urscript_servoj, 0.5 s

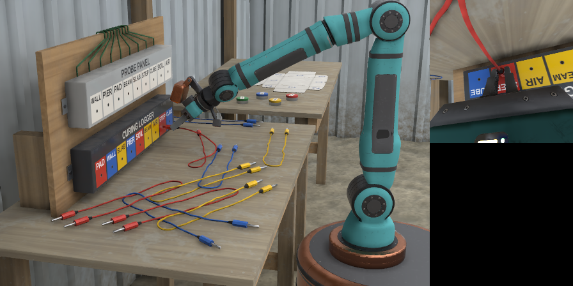R joints 4 -6 123 -37 17 44, 716 -84 77, 72 -23 -65, 30 95 0, 15. Camera 594 1914 637, -1 -95 -30, -100 1 -1
servoj([0.0680, -0.1007, 2.1487, -0.6392, 0.3022, 0.7727])
rq_move(221)

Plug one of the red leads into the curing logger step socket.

servoj([0.0756, -0.0738, 2.1260, -0.6387, 0.2940, 0.7685])
rq_move(239)
